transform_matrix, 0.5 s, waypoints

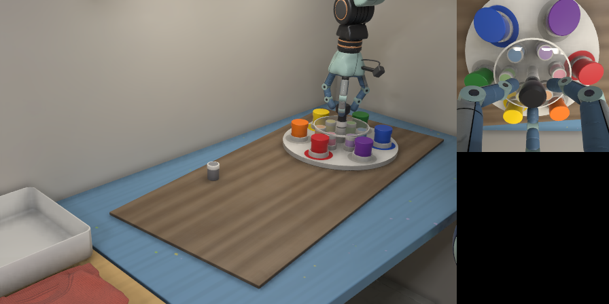R 439 -181 119, 1 1 -100, 58 82 1, 45, tips 0 -30 146, 26 15 146, -27 15 146. Base. Camera -228 1122 628, 57 -71 -41, -78 -63 1
matrix: -0.817 0.577 0.010 0.439 0.577 0.817 0.005 -0.181 -0.005 0.010 -1.000 0.119; gripper: 0.045; thumb: 0.000 -0.030 0.146; index: 0.026 0.015 0.146; middle: -0.027 0.015 0.146
base: 0.000 0.000 0.000

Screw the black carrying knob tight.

matrix: -0.906 -0.423 0.010 0.439 -0.423 0.906 0.003 -0.180 -0.011 -0.001 -1.000 0.119; gripper: 0.036; thumb: 0.000 -0.026 0.146; index: 0.022 0.013 0.145; middle: -0.022 0.013 0.145
